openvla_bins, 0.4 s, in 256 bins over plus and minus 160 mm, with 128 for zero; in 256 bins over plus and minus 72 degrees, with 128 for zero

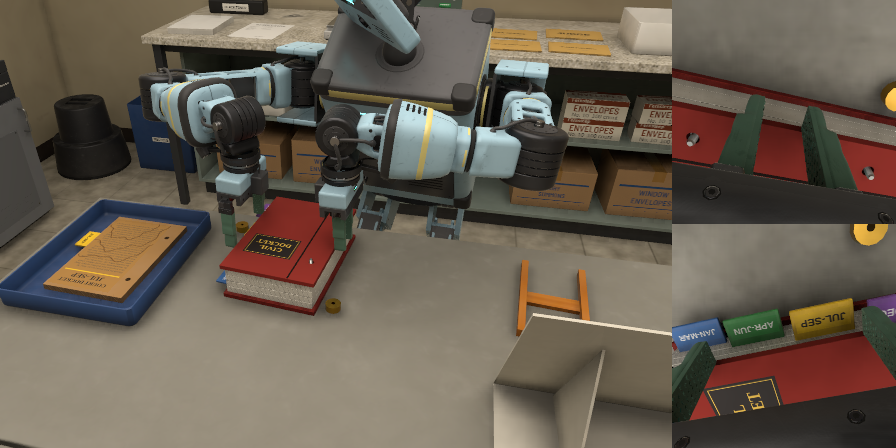R -171 -1 1043, -3 84 55, 31 -51 80, 110. L 14 25 1001, 3 85 53, -30 51 -80, 29. Base. Camera 632, -1 -85 -53

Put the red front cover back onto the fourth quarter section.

125 130 130 128 128 128 255 131 131 129 128 128 128 68 128 128 128
